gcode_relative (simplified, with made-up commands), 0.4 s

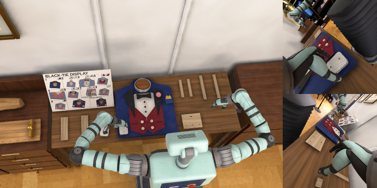R 400 -338 999, -1 0 -100, 21 98 0, 40, tips 13 3 104, 12 76 105, 6 36 63. L 350 293 917, 1 -1 -100, 1 100 -1, 46, tips 13 1 105, 13 -80 106, 6 -36 62. Base. Camera -230 284 2761, 40 -7 -91, -11 -99 3

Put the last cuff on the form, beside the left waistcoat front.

T1 G91 G1 X-0.1 Y-0.3 Z-0.1 A0.0 B0.0 C0.0 S40.6
T2 G91 G1 X2.5 Y61.5 Z10.3 A0.0 B0.3 C-4.4 S46.1
